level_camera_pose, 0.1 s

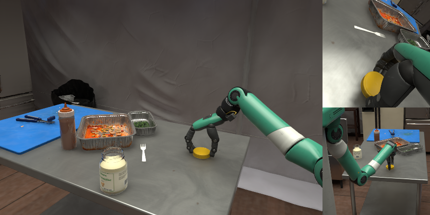R 175 424 856, 0 100 0, -90 0 43, 63, tips 21 13 153, 30 97 155, 6 95 154. Camera 450, 1 28 96, 100 -2 0
R544606464500600500410500543063t500500500i500500500m500500500

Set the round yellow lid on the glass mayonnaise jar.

R541599463500600500407500538048t502525497i500483498m500491498
